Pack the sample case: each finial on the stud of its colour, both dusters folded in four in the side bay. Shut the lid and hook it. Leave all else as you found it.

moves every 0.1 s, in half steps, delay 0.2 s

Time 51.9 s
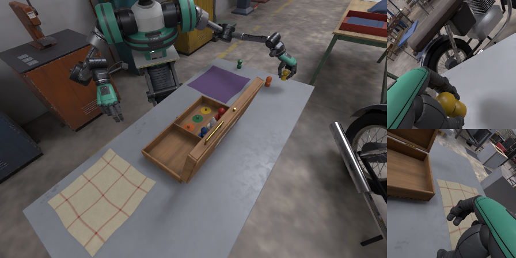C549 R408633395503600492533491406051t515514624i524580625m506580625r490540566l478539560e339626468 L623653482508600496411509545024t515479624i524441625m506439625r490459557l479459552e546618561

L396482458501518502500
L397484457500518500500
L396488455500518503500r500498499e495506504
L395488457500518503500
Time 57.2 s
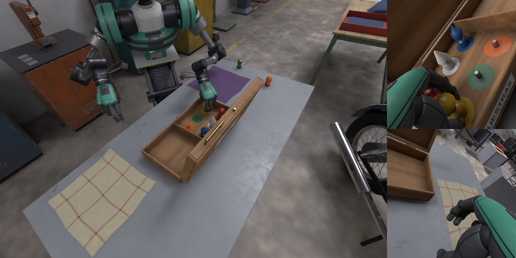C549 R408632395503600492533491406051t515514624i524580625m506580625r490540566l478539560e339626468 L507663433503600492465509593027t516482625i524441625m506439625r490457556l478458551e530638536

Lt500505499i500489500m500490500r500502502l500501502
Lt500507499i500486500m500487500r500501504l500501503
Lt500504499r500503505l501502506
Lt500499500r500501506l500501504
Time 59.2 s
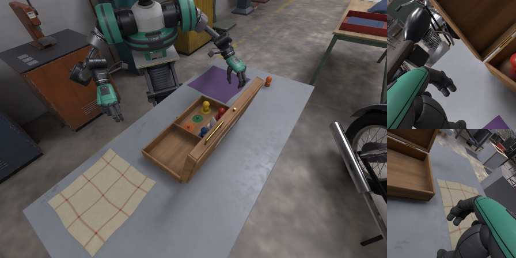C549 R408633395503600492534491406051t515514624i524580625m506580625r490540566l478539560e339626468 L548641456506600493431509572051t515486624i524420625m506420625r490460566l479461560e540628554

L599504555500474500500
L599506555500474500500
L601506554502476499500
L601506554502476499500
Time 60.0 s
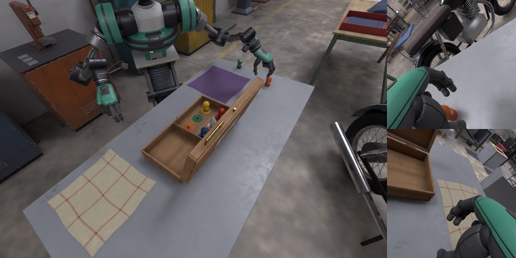C549 R408632395503600492534491406051t515514624i524580625m506580625r490540566l478539560e339626468 L590643479507600496411508544051t515486624i524420625m506420625r490460566l479461560e537626567

L558504531500480500500
L530502517502488499500
L509500506500496497500
L500498500
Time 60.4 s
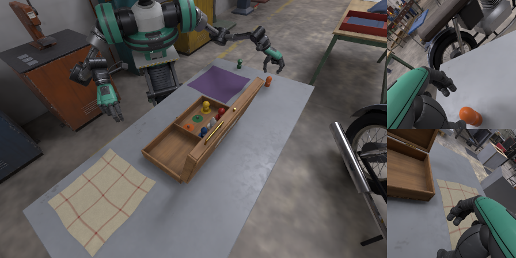C549 R408633395503600492534491406051t515514624i524580625m506580625r490540566l478539560e339626468 L605644487508600497405508530051t515486624i524420625m506420625r490460566l479461560e539625566

hold
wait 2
L499500498
hold
hold
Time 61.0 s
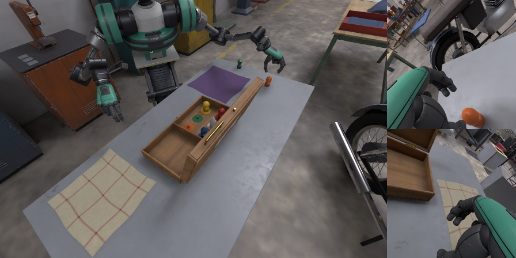C549 R408633395503600492533491406051t515514624i524580625m506580625r490540566l478539560e339626468 L605644487509600497405509529051t515486624i524420625m506420625r490460566l479461560e539625566

hold
L500536503
L502572506
L500590507
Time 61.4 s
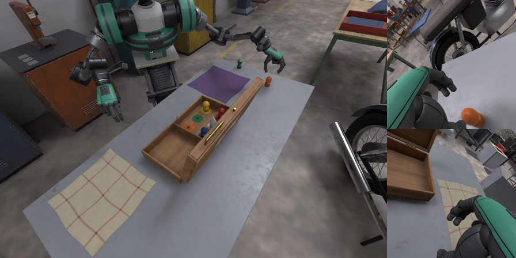C549 R408633395503600492533491406051t515514624i524580625m506580625r490540566l478539560e339626468 L605644487509600497405509529051t515486624i524420625m506420625r490460566l479461560e539625566

L500580503
L500564500
L500546500t500497500i500503500m500503500
L500524500t500495500i500505500m500505500e497500502
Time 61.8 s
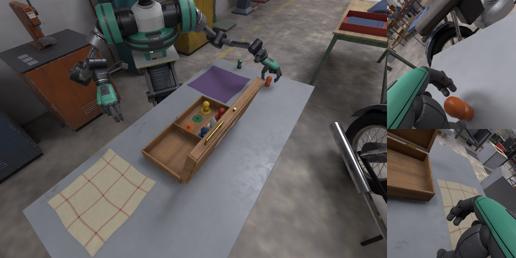C549 R408633395503600492533491406051t515514624i524580625m506580625r490540566l478539560e339626468 L605662487508600497405509529051t515486624i524420625m506420625r490460566l479461560e534630568

L498512501m500505500
Lt500496500i500505500m500505500
Lt500496500i500504500m500505500
Li500504500m500505500
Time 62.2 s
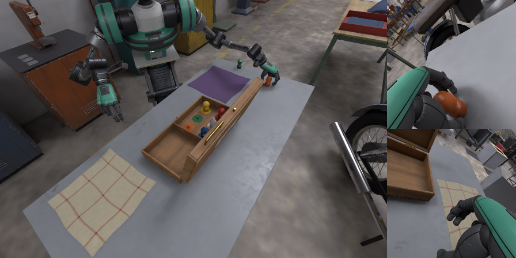C549 R408632395503600492533491406051t515514624i524580625m506580625r490540566l478539560e339626468 L605666487509600497405509529042t516482624i524425625m506425625r490460566l479461560e533630568

Lt499496500i500504500m500505500
Lt499496500i500504500m500505500
Li500504500m500505500
Lt500501500i500504500m500505500
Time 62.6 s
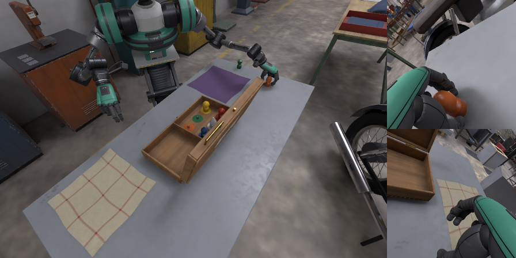C549 R408633395503600492533491406051t515514624i524580625m506580625r490540566l478539560e339626468 L605666487509600497405509529033t515479624i524430625m506432625r490460566l479461560e533630568

Li500504500m500505500
Li500504500m501505500
Li500504500m501503500
Li500505500m500500499
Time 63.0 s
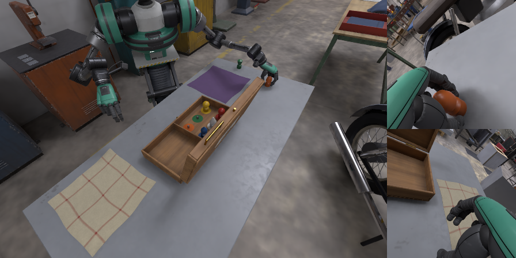C549 R408633395503600492533491406051t515514624i524580625m506580625r490540566l478539560e339626468 L605666487509600497405509529027t515479624i524435625m506437626r490460566l479461560e533631568

Lt500496500i499501500m500502499
Lt500489498i499502499m499505498r500500499l500500498
Lt501483496i499505497m499508497r500500497l501500497
L500496500t501481496i499508498m499509497
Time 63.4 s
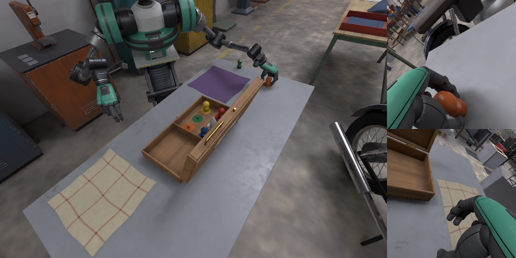C549 R408633395503600492533491406051t515514624i524580625m506580625r490540566l478539560e339626468 L605666487509600497405509529026t515479624i524437626m506439625r490460566l479461560e533630568

L498478497500504500500i499509497r500500497l501499497
L488456491500508500500m500509496r500500497
L466446475500514500500l500500498
L443448461500516500500i498508498m500509496r500500497l500500498
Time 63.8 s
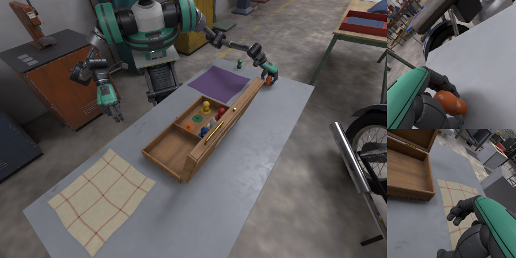C549 R408633395503600492534491406051t515514624i524580625m506580625r490540566l478539560e339626468 L605664487508600498405509531023t515477624i524437625m506440626r490460562l479461556e533630568

L426458448500518500500
L415466441500518500500r500499497l500499498e510498487
L410472437500518500500e511498482
L410474437500516500500e512500473
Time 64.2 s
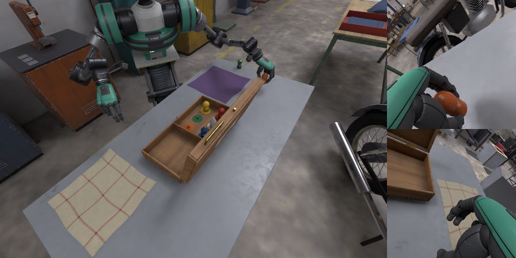C549 R408632395503600492533491406051t515514624i524580625m506580625r490540566l478539560e339626468 L593655479508600497409509542023t515477624i523438625m506440625r490460559l479460553e534629567

L410478437498516501500r499499498l500499499e512500469
L409482439500518503500
L410484437500518503500
L410484437500518500500r500498499l500499499
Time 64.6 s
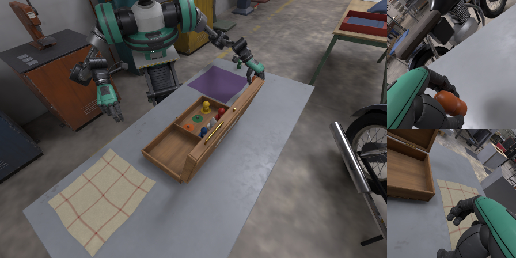C549 R408632395503600492533491406051t515514624i524580625m506580625r490540566l478539560e339626468 L574651465508600496415509552023t515477624i523438625m506440625r490459557l478459552e537629562

L407486437500518500500
L407486437498518501500
L409488436498518501500
L410490437500518500500
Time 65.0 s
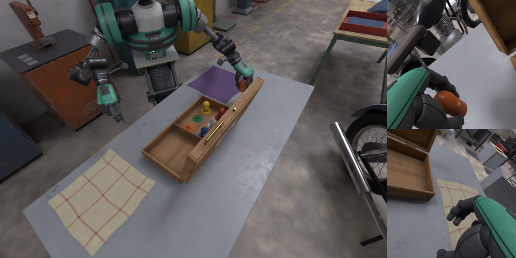C549 R408633395503600492533491406051t515514624i524580625m506580625r490540566l478539560e339626468 L555648452507600495422509563023t515477624i523438625m506440625r490457556l478458551e538631552

L409492439500518500500
L407492437498518501500
L407492437500518503500
L407494437500518503500
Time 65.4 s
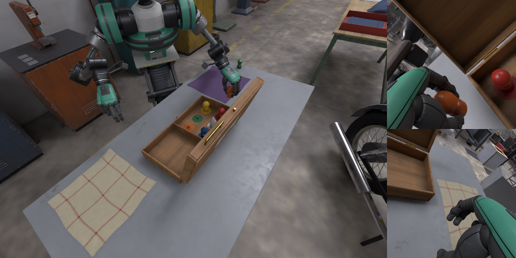C549 R408633395503600492533491406051t515514624i524580625m506580625r490540566l478539560e339626468 L536646439507600494431509572023t515477624i523438625m506440625r490457556l478458551e535634538

L410494437500518500500
L409496439500518500500e467500432
L409498439498516501500e465496434
L407500437498516501500
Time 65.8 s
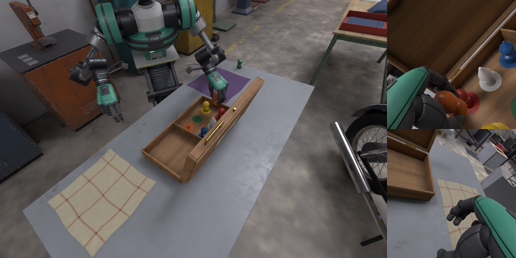C549 R408633395503600492533491406051t515514624i524580625m506580625r490540566l478539560e339626468 L517645425506600494441508580023t515477624i523438625m506440625r490457556l478458551e528636522

L409502436498518501500
L410504437498518501500
L417510443498518501500
L425516451500518500500
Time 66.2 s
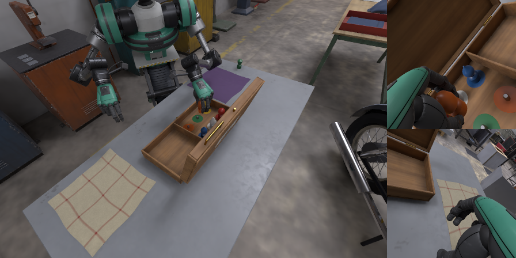C549 R408633395503600492533491406051t515514624i524580625m506580625r490540566l478539560e339626468 L498646412504600493451508587023t515477624i523438625m506440625r490457556l478458551e519635509

L446530465500516500500
L469540478498514501500
L490546493
L497540500498504501500
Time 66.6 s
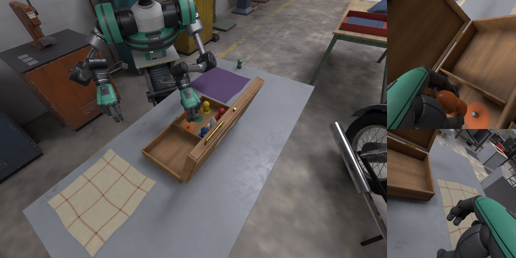C549 R408633395503600492533491406051t515514624i524580625m506580625r490540566l478539560e339626468 L484651402504600493462508592023t515477624i523438625m506440625r490457556l478458551e511634500

L501524502
L500508503
hold
Lt500482496
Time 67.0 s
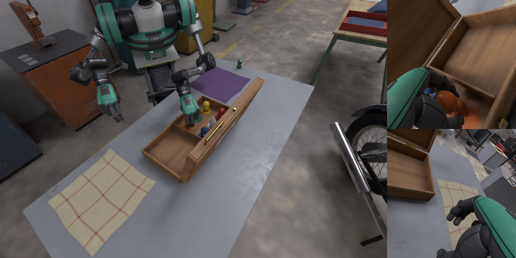C549 R408633395503600492533491406051t515514624i524580625m506580625r490540566l478539560e339626468 L483658402503600492465508593023t515477624i523438625m506440625r490457556l478458551e510636502

hold
hold
hold
L503496500
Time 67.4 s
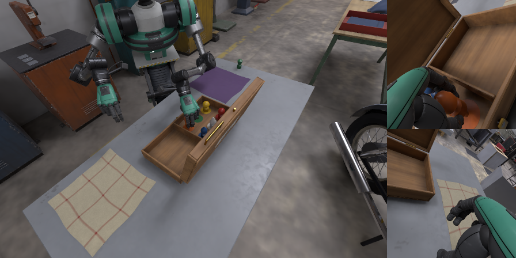C549 R408633395503600492533491406051t515514624i524580625m506580625r490540566l478539560e339626468 L483658402503600492465509593023t515477624i523438625m506440625r490457556l478458551e510636503

hold
hold
hold
L497498502
L496502505
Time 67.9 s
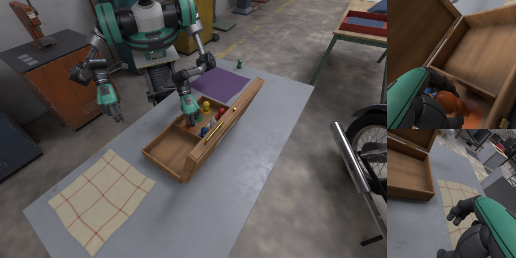C549 R408633395503600492533491406051t515514624i524580625m506580625r490540566l478539560e339626468 L484658402503600492464509593023t515477624i523438625m506440625r490457556l478458551e510636503

L493506508
L495506506
L500504503
L503504500
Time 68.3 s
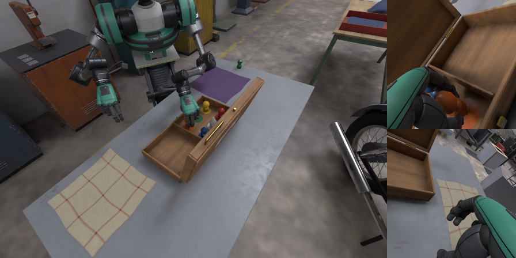C549 R408633395503600492533491406051t515514624i524580625m506580625r490540566l478539560e339626468 L483659403503600492464509593023t515477624i523438625m506440625r490457556l478458551e510637503

L503508500
L500508500
L500508500
L500508500e506498501
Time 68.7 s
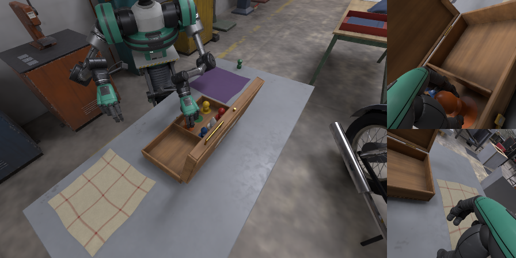C549 R408633395503600492533491406051t515514624i524580625m506580625r490540566l478539560e339626468 L483661403503600492464509593023t515477624i523438625m506440625r490457556l478458551e510637504

L498510501
L500508500
L498506501
L500504500
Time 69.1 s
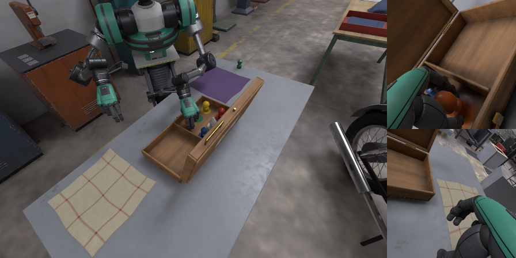C549 R408633395503600492533491406051t515514624i524580625m506580625r490540566l478539560e339626468 L483663403503600492464509593023t514477624i523438625m506440625r490457556l478458551e511637504

hold
hold
hold
L500498500
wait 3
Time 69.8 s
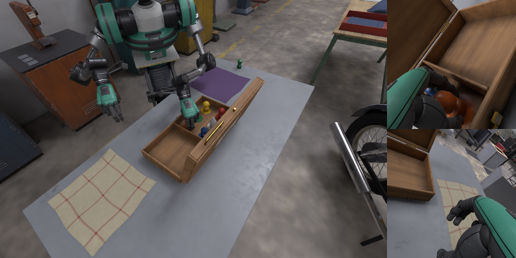C549 R408633395503600492533491406051t515514624i524580625m506580625r490540566l478539560e339626468 L483664403503600492464508593023t514477624i523438625m506440625r490457556l478458551e511637504

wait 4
Lt501486497i500506498m500507497
Lt500495499i500502499m500503499
Lt500501500i500499500m500499500
Lt500501500i499499500m500499500
Lt500501500i499498500m500498500
Lt500502500i500498500m500498500
Lt500504500i500494500m500494500r500501501l500500501
Lt500507500i500489500m500487500r500502504l500502503
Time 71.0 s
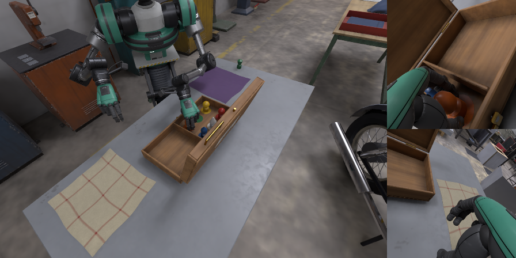C549 R408633395503600492533491406051t515514624i524580625m506580625r490540566l478539560e339626468 L483664402503600492464509593028t514480625i523436625m506438626r490457556l478458551e511637504

Lt501504500l501502505
Lt501500500r500502506l501501503
Lt501497500r500500504l501502503
Li501500500r500500504l501502503
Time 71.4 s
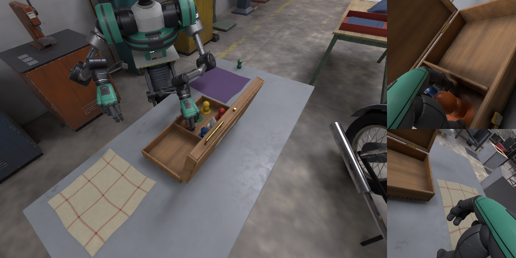C549 R408633395503600492533491406051t515514624i524580625m506580625r490540566l479539560e339626468 L483664402503600492464509593044t514485625i523426625m506426626r490459559l478460554e511637504

L500498500t500501500i501498500m500498500r500500502
L500482503t500504500i500496500m500496500r500500502l500500502
L500460503i500496500r500500502
L500434500500502500500t500502500
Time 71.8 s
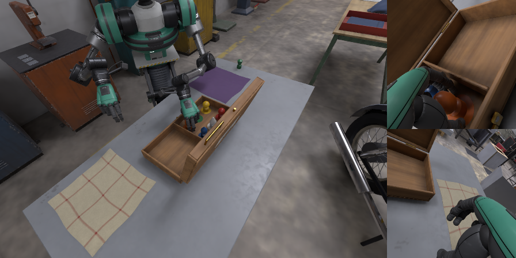C549 R408633395503600492533491406051t515514624i524580625m506580625r490540566l478539560e339626468 L483664402503600492464509593044t515483625i524424625m506424626r490459564l479462558e511637504

L504418502500504500500l500499501
L527420520500508500500
L557434542500510500500
L580456560500512500500
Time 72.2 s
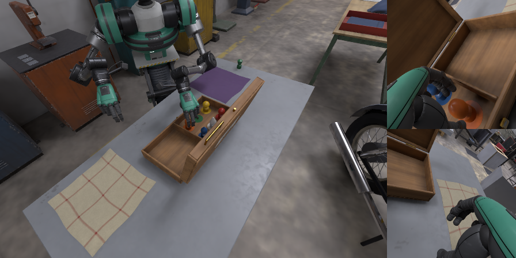C549 R408633395503600492533491406051t515514624i524580625m506580625r490540566l478539560e339626468 L483652403503600492466509594051t515486625i524420625m506420626r490459566l478461559e511635501

L590474570500512500500
L594488572502512499500e573496580
L594494572502512499500
L594498572501512502500
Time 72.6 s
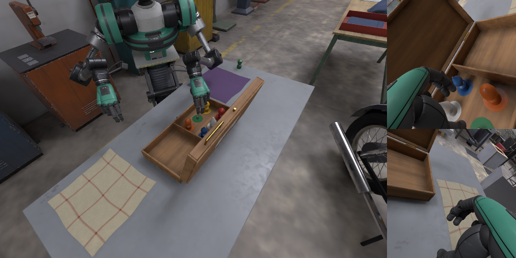C549 R408633395503600492534491406051t515514624i524580625m506580625r490540566l478539560e339626468 L498642414502600491473509596051t515486625i524420625m506420626r490459566l478461559e523634511

L594502572501514502500
L596502571500514500500
L596504571502512499500
L593506570502512499500
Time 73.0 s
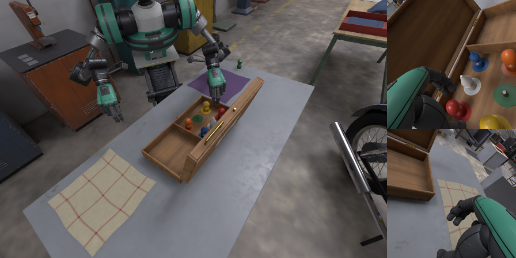C549 R408633395503600492534491406051t515514624i524580625m506580625r490540566l478539560e339626468 L517641429501600491482509598051t515486625i524420625m506420626r490459566l478461559e536632530

L593506570500512500500
L591506567500512500500e512468586
L587506565500512500500e501478572
L577508559502512499500e494488555
